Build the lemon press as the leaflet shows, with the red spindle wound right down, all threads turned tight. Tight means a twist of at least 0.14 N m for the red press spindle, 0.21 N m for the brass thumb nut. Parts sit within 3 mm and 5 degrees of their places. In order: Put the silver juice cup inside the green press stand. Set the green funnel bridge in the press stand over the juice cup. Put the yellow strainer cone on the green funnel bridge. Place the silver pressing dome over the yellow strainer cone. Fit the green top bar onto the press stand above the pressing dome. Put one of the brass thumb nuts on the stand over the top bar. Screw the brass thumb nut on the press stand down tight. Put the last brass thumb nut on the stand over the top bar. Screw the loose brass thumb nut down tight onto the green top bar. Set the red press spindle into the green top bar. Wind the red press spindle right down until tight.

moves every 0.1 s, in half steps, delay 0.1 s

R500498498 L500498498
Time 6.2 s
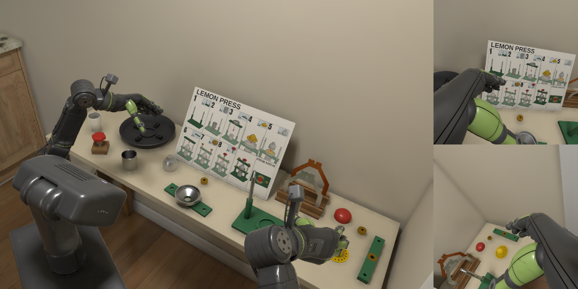C538 R566657382517552584595513472096t515488623i521606624m504606625r487607622l472604602e546669285 L461669490571566478470501405096t515512623i521394624m504394625r487393622l472396602e381704473

R500494498 L500494498
R500486498e500486500 L500484498e500486500
R500472498e500472498 L500472498e500474500
R500460498e500462500 L500458498e500462500
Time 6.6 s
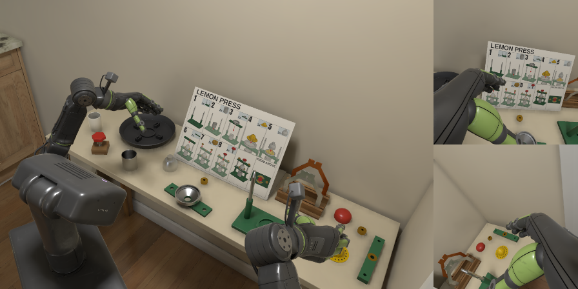C538 R566655382517552584595513472096t515488623i521606624m504606625r487607622l472604602e546668286 L461667490571566478470501405096t515512623i521394624m504394625r487393622l472396602e381703473

R500450496e500456502 L500450498e498452502
R500446498e500454504 L498444498e496446502
R498452498e500458502 L498452498e498454502
R498464498e500464500 L500462498e502466500
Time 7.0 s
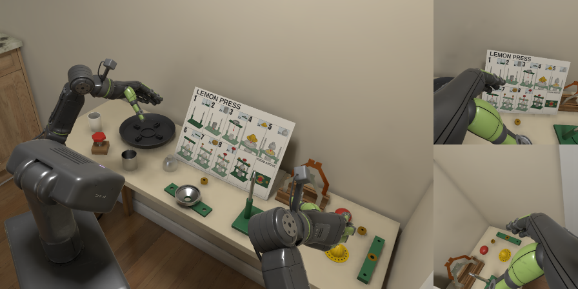C538 R566645382517552584595513472096t515488623i521606624m504606625r487607622l472604602e546659286 L461657490571567478470501405096t515512623i521394624m504394625r487393622l472396602e381692473

R500464498e500464498 L500464498e502466498
R500456498e500458500 L500456496e500458500
R500456496e500458500 L500456496e500458500
R498460496e500460500 L498458498e500460500
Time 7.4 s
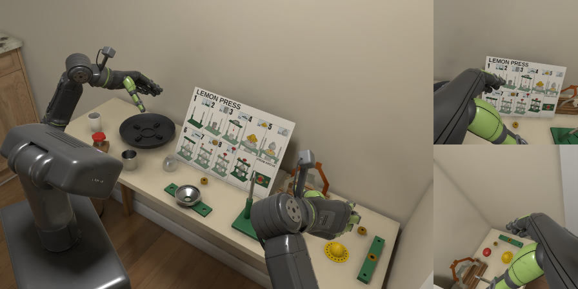C538 R566636382517552584595513472096t515488623i521606624m504606625r487607622l472604602e546650286 L461648490571566478470501405096t515512623i521394624m504394625r487393622l472396602e381684473

R498460498e500460500 L498458498e500462500
R498460498e500462500 L498460498e500462500
R498462498e500464500 L500462498e500464500
R498464496e500464500 L500462498e500466500
